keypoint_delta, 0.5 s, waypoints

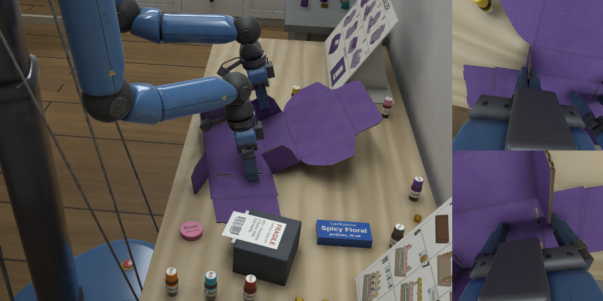R 78 833 1105, 20 98 2, 9 0 -100, 94. L 120 782 1322, 25 97 2, 9 0 -100, 7. Base. Camera 851, 1 58 81, 100 -2 0

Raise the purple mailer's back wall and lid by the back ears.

R500510498503500501500501500 L418530492546483508548482499 B500500500
